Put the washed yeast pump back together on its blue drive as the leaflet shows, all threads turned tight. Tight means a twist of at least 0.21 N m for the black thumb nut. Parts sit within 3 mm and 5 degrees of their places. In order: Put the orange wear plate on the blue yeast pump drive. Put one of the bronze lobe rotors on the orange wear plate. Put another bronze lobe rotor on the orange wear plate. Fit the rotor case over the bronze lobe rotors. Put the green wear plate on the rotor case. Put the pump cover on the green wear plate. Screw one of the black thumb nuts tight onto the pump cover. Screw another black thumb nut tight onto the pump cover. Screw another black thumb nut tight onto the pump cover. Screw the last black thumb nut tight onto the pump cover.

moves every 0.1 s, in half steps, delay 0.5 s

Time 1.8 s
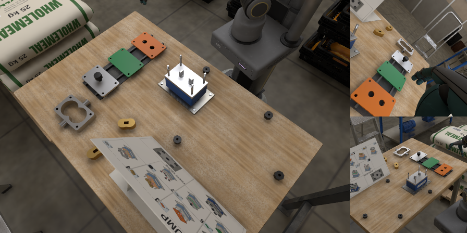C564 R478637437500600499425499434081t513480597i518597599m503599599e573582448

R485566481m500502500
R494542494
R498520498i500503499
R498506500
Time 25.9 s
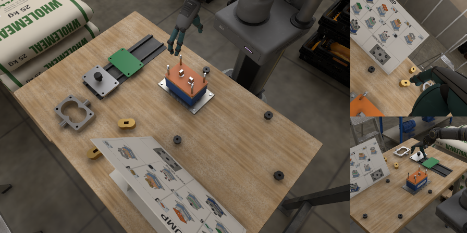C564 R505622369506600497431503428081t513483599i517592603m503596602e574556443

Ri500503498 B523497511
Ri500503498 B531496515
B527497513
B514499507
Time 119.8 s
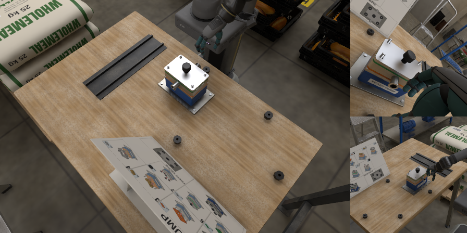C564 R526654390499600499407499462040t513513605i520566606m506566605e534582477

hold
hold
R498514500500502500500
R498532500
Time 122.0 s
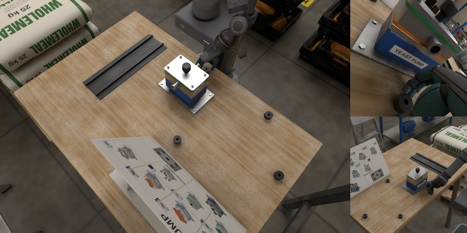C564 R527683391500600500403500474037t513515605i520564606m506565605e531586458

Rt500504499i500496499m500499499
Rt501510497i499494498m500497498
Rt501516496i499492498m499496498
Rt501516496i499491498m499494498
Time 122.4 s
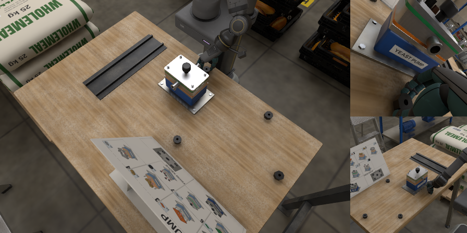C564 R527683391500600500403500474025t513520605i520557606m506558606e531586458

hold
hold
R498480500
R498460500
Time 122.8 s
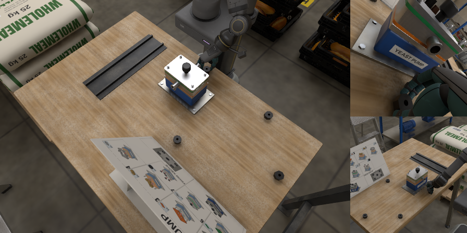C564 R527683391500600500403500474023t513520604i520556606m506557605e531586458

R496438498500492500500
R494428494500484500500
R492416488500472500500
R489408482500464500500
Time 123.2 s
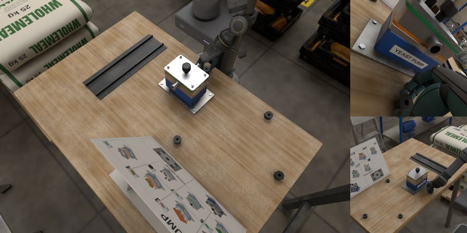C564 R527683391500600500403500474021t512522604i521554606m505557605e531586458

R487406478500458500500
R487410476500456500500
R487418474500456500500
R485428471500456500500
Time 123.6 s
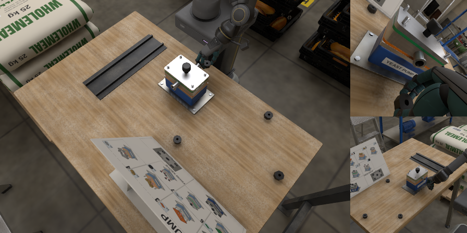C564 R526672390500600500405500468021t512522604i521554606m505557605e532584465

R481440465500456500500
R476450455500456500500
R474464445500456500500
R470476437500456500500
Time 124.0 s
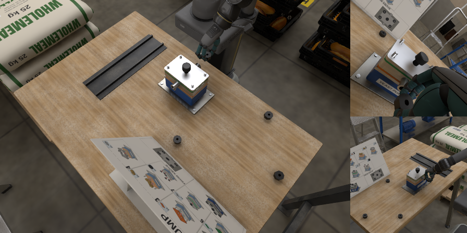C564 R525655386500600500417500445021t512522604i521554606m505557605e533582476

R467488431500456500500
R463494425498456500500
R461500419498456500500
R461504417498456500500
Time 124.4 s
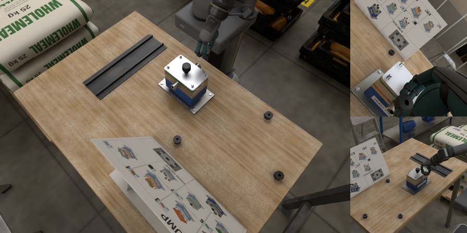C564 R521645379500600500435500424021t512522604i521554606m505557605e533582479

R467508429498460500500
R476512447498466500500
R485520471498478500500
R491524486
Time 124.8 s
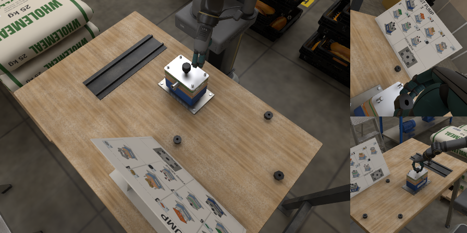C564 R516642367500600500458500409021t512522604i521554606m505557605e530583470

R496520496
hold
hold
hold
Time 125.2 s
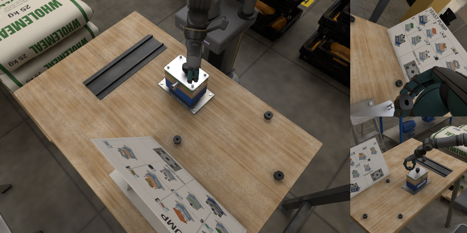C564 R510644354500600500481500402021t512522604i521554606m505557605e523587459

Rt502514497i498492497m501494498
hold
R500502500500500496500
R500506502498500494500
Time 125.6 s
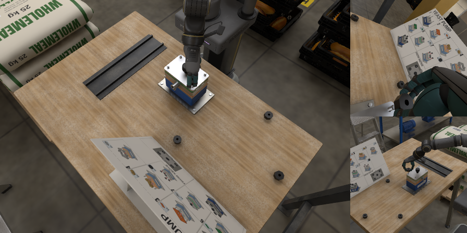C564 R510647353500600500484499401021t512522604i521554606m505557605e522588457

R500510502
R500512502
R500512500
R498512500
R498512500
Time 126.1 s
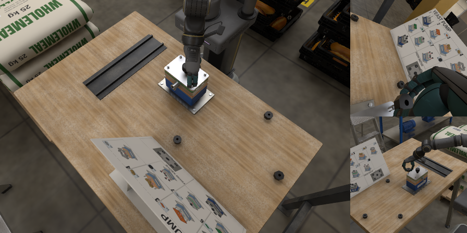C564 R510648353500600499484500401021t513522605i520554605m506557605e522588457

R498512502
R498514502
R498510500500508500500
R498506500500524500500
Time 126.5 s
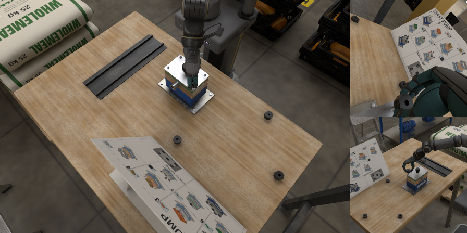C564 R510650353502600499484499401021t513522605i520554605m506557605e521588457

R498502500500538500500
R498502500498544500500
R498502500498546500500
R498502500500546500500
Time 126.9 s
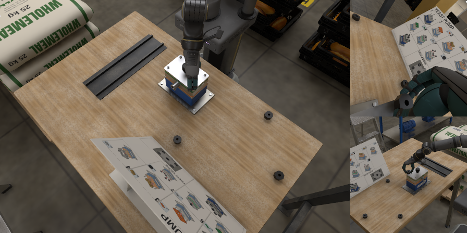C564 R510652353502600499484499401021t513522605i520554605m506557605e521588456

R496502500500538500500
R496502500500522500500
hold
hold
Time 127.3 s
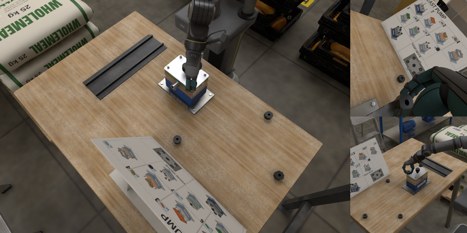C564 R510653353502600498465499406021t513522605i520554605m506557605e524588456

hold
Rt502507498i499496499m500497499
Rt499500500i500499500m500499500
Rt500499500i500501500m500501500
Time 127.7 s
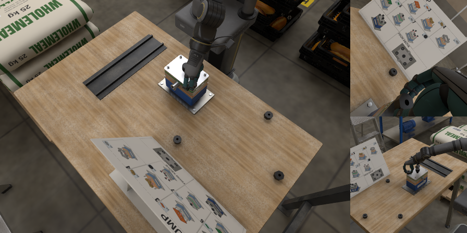C564 R510653353501600497445498417021t512522605i520554605m506557605e528588454

Rt500499500i500502500m500502500
Rt500498500i500503500m500503500
Rt500498500i500503500m500503500
Rt500497500i500504500
Rm500501500
Rt500499500
hold
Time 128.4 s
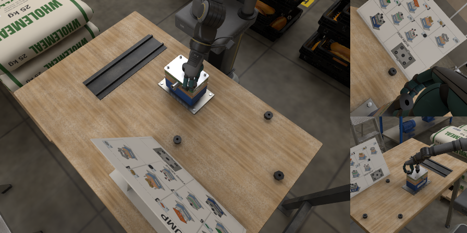C564 R510653353501600497444498417025t512519605i521556605m506559605e528588454

Ri499501500
hold
hold
R526498501504502502500m499500500
R542496504506502502500
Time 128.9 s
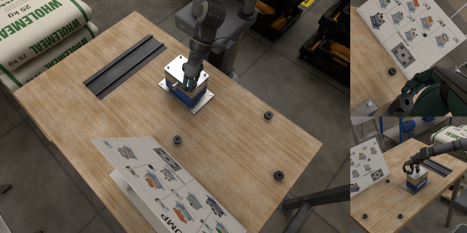C564 R510653353501600497444498417032t512517605i520561605m506561605e528588454

R513498524
R463500537
R437500516m500493499
R443500482502502500500m499490499
R494500450i499494499m500496499
R542500444m500500499
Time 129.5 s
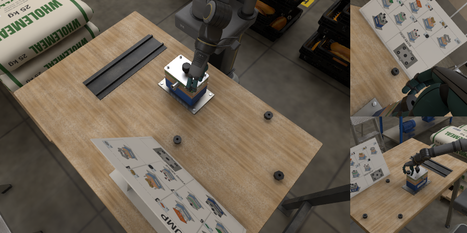C564 R514653353500600499443500418034t512517605i520561605m505566606e529589453

R563500482t503503500i500499500m500501500
R555500522t508509500
R500500556
R454498558t501502500
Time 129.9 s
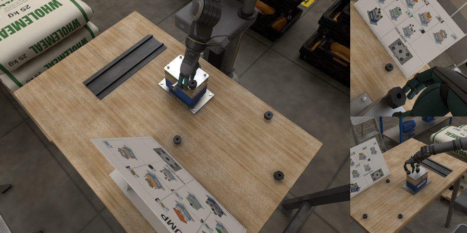C564 R506653354501600500443500418032t512517605i520562606m505560605e527588454

R429500521
R441502482t499499500m498490498
R494500450m500496499
R544500444m500499500
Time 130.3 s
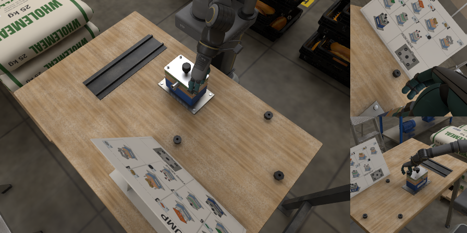C564 R515653352500600500443500418031t513517605i520561605m505561605e529590451

R565500481t503502500m500501500
R555500522t509509500
R500498556
R454498558t501502500
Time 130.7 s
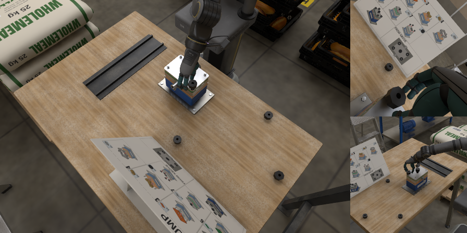C564 R506653354500600500443500418031t513518605i520562605m505561605e527588454

R429500521
R441502482m498490499
R492500450i498494499
R542500444m500499500
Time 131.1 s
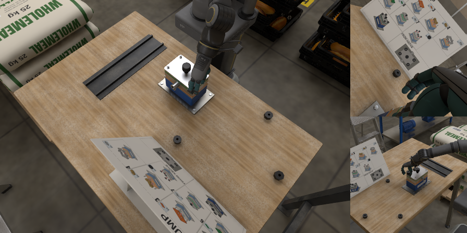C564 R516653352500600500443500418032t513517605i520561605m505561605e529590451

R565500481
R555500520t507509500i500501500
R500500554
R452498558t501501500
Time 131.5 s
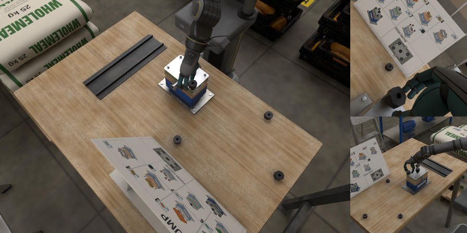C564 R506653354500600500443500418031t513518605i520562605m505561605e527588454

R429500521
R441500482t500499500i500498500m498491498
R494500450i499494500m500496499
R542502446i500498500m500499500
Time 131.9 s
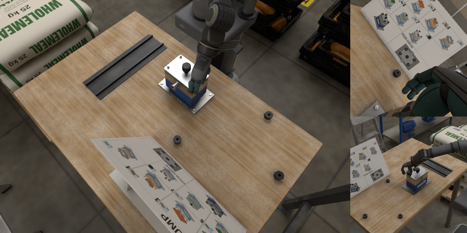C564 R516653352500600500443500418031t513517605i520561605m505561605e530590451

R565500481
R555500520t508509500
R500498554
R452498558t501502500
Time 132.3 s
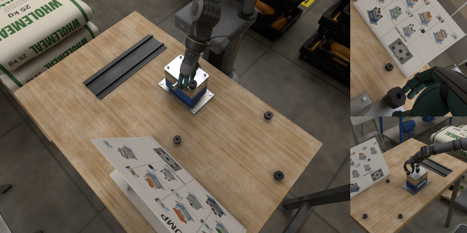C564 R506653354500600500443500418032t513517605i520562605m505561605e528588454

R431500521t499500500
R441502482m498491498
R494500450i498494499
R542500446i499498500m500499500
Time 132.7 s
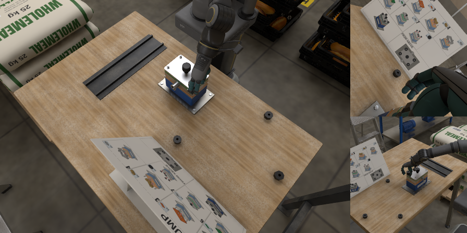C564 R515653352500600500443500418031t513517605i520561605m505561605e530590451

R565500481
R555500520t508508500m501501500
R500500554i500501500
R454498558t501502500
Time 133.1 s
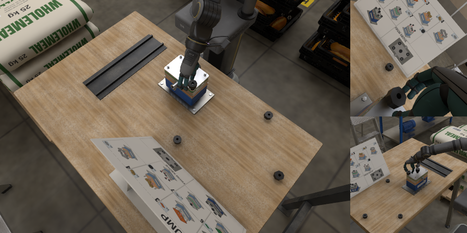C564 R506653354500600500443500418031t513518605i520562605m505561605e528588454

R431500521m499497500
R441500482m498490499
R494500450i499494499m499496499
R544500444m500499500
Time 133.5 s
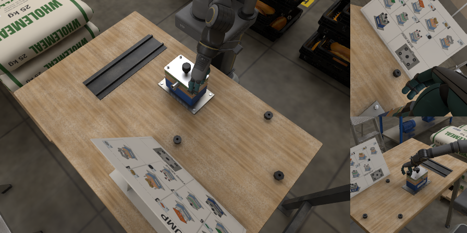C564 R515654352500600500443500418031t512517605i520561605m505561605e530590451

R565500481t502502500i500499500
R555500520t508508500m500501500
R500500554
R454498558t501501500
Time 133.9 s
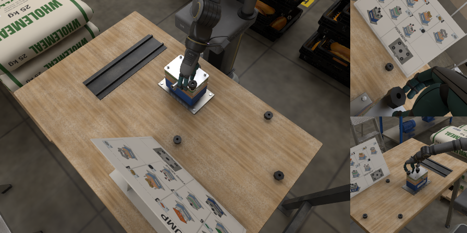C564 R506653354500600500443500418031t513518605i520562605m506561605e528588454

R431500521
R441502482m498490499
R492500450i499494499
R542500444i500498500m500499500
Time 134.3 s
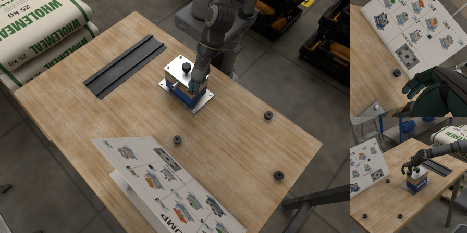C564 R515654352500600500443500418031t512517605i520561605m506561605e530590451

R565500481
R555500522t508509500
R500500554
R452498558t501502500
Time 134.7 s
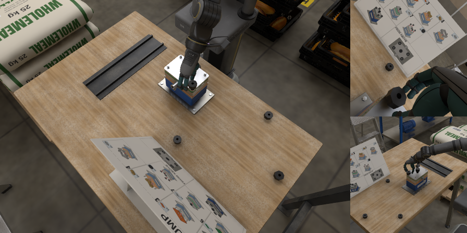C564 R506654354500600500443500418032t513517605i520562605m505561605e528588454

R429500521
R441500482i499499500m498490498
R494500450i498494499m499496499
R544500444i499498500m500499500
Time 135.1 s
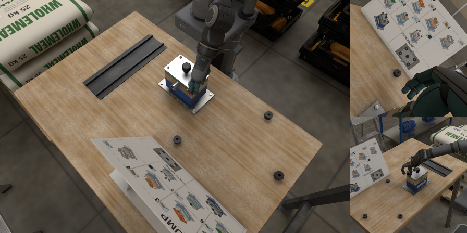C564 R515654352500600500443500418031t513517605i520561605m505561605e530590451

R565500481
R555500520t508508500m500501500
R500500554
R452498558t501501500i500501500
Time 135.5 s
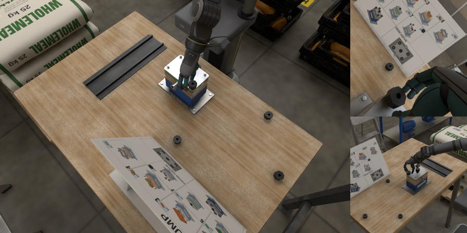C564 R506654354500600500443500418031t513518605i520562606m505561605e528588454

R429500521
R441500482t499500500m498490499
R494500450i499494499m500496500
R542502440m500499500
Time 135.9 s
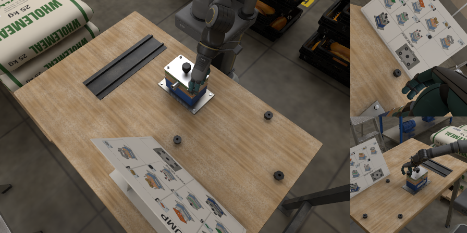C564 R515654352500600500443500418031t513517605i520561606m505561605e530590451

R548500458i500499500
R531500475t509509500
Rt505508499
Rt502502500
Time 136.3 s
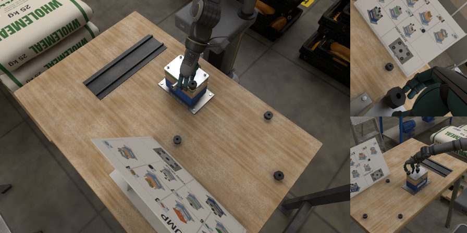C564 R506654354500600500443500418032t513517605i520562606m505561605e528588454

Rt499500500
R500498504t499499500
R513498524
R520500547
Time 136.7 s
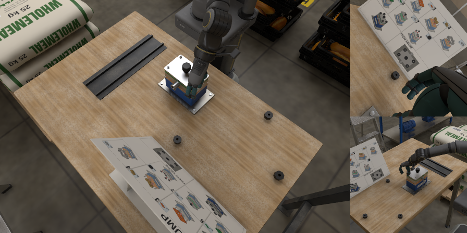C564 R513654347500600501443501418031t513517605i520561606m505561605e529592447

R492500562500498500500
R452500558
R431500521
R441500482502502500500m499491498
R494500448i499494499
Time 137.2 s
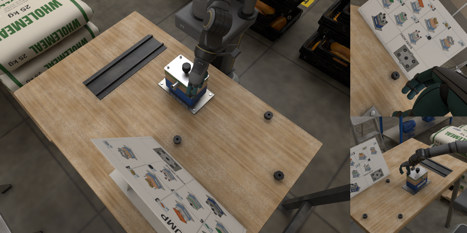C564 R513654348500600500443500418031t513518604i520561606m505561605e530591448

R544500444m500499500
R565500481i500500499m500501500
R555500522t509508500i500501500
R500500554t505506500
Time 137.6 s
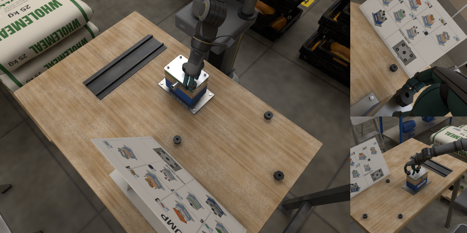C564 R509654356500600500444500417035t513517604i521566606m506564606e529587456

R452498556t501502500
R431500521m499497500
R441502482m498491499
R494500450i498494499
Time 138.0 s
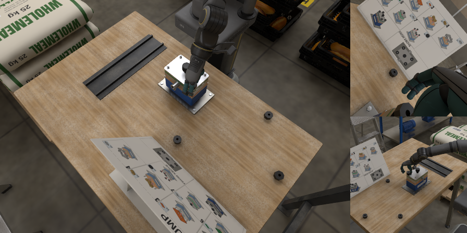C564 R512654349500600500444500417035t509513604i520560605m505561605e529591449

R544500444i499498500m500499500
R565500481t502502500
R555500520t509508500
R500500554t505506500
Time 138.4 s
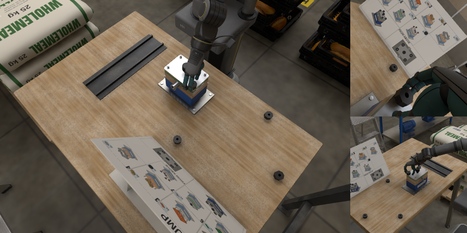C564 R509654356500600500444500417035t513518604i521566606m506564605e529587456

R454498558t501502500
R431500521
R439500482i500499500m498491498
R488500452i498494499
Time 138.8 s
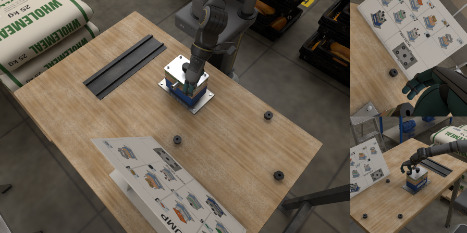C564 R512654349500600500444500417036t509513604i520561605m505561605e530591449

R542500444i500499500
R565500481t502502500m500500501
R559500520t512506501m500501500
R508498550t513509500
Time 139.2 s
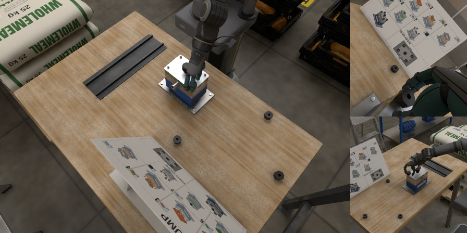C564 R510654356500600499444500417035t513518604i522566606m506566606e529587456

R454498556t503503500
R429498521
R437500484t498499500m498490499
R492500452i498494499m499495499
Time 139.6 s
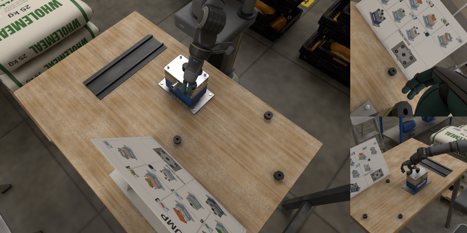C564 R511654350500600500444500417037t503511604i520561605m505561605e529591449

R540500444i499498500m500498500
R539500480t502502500m500501500
R517500517t511507501m500501500
R497498528t515511501
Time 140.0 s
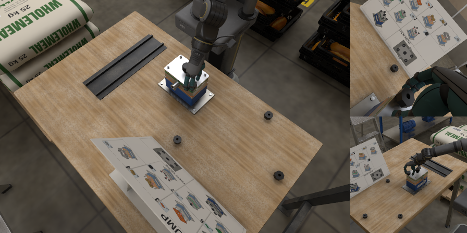C564 R509654356500600500444500417035t514518604i522566606m506565606e529588456

hold
Rt501501500
Rt498499500
Rt497498500
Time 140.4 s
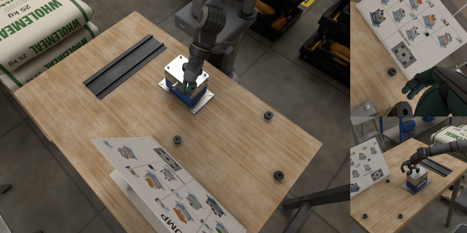C564 R510654350500600501444501417039t502509604i520561606m505561605e529591449

Rt498503500i500496500m500498501
Rt499505500i500494500m500496501
Ri500494500m500495500
Rt499500500i500493500m500494500
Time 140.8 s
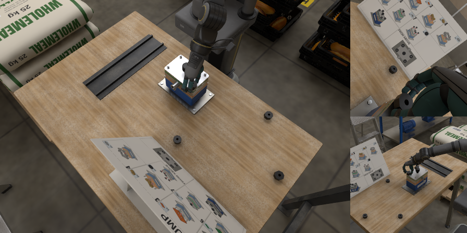C564 R510654353500600500444500417030t515519605i520561606m505561605e529589453

Ri500499499m500494499
Rt500508498i500495498m500497498
Rt502522493i499490496m500492496
Rt504533487i498484495m499487494
Rt504534485i497483494m499485493
